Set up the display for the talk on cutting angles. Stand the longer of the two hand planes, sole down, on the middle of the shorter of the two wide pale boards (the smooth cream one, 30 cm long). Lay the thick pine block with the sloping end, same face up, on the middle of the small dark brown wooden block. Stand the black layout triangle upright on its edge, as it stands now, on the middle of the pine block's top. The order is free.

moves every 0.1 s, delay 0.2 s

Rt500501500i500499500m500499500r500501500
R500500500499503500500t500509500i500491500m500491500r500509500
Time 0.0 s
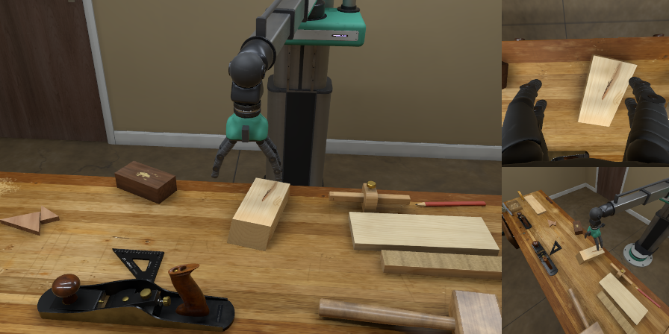C532 R501649484500600500600500492126t518426647i518574647m482574647r482426647e506587508

R501500499498509500500t500508501i500496501m500496501r500504501
R502500498497515501500t500511503i500483504m500483504r500517504
R502500498497519501500t500501499i500497499m500497499r500503499
R502500498496521500500i500500498m500500498r500500498
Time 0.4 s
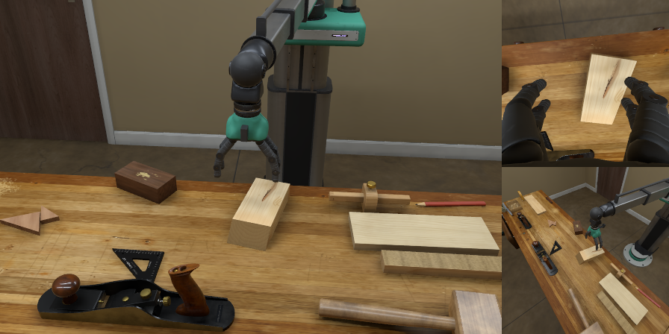C532 R501649484499600497598500480115t518435648i518566648m482566648r482434648e507587509

R502499497495523500500t500498498i500503497m500503497r500497497
R502499497495523500500t500502500i500500499m500500499r500500499
R502499498495523499500t500510502i500484502m500484502r500516502
R502499498495523499500t500503501i500497501m500497501r500503501
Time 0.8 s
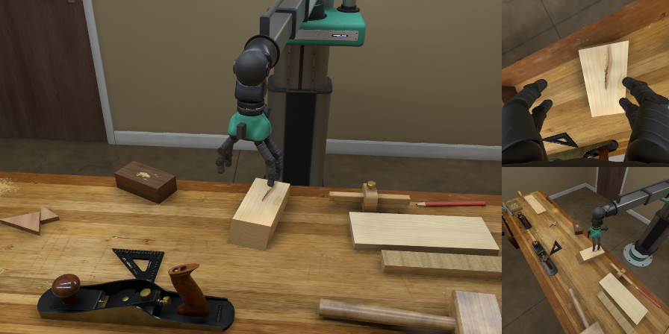C532 R502649482498600492588498452113t518435647i518564647m482564647r482436647e509587511

R502499498495523499500t500499499i500502499m500502499r500498499
R502499497494523498500
R502498497494523498500i500504499m500504499r500496499
R502498497494522498500
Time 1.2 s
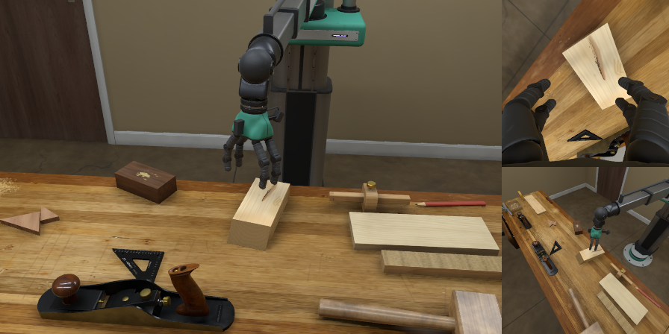C532 R503648481495599486565492425105t518439647i518559647m482559647r482441647e511587514

R503498497494522497500
R502498498494523496500
R502498498494523496500
R503498498494522496500
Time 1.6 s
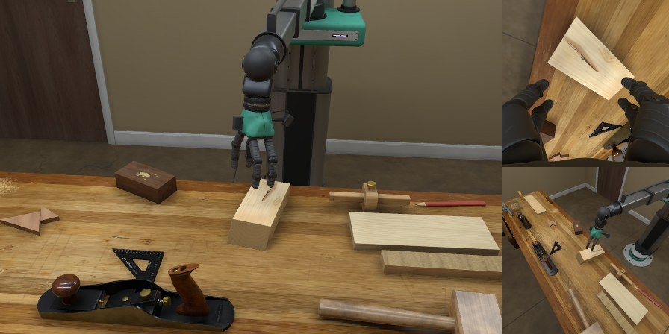C532 R504647480493597478531481407109t518438646i518562647m482562647r482438647e513587517

R503497497494522496500
R502497497493522495500
R502497497493522495500
R502497498493522494500
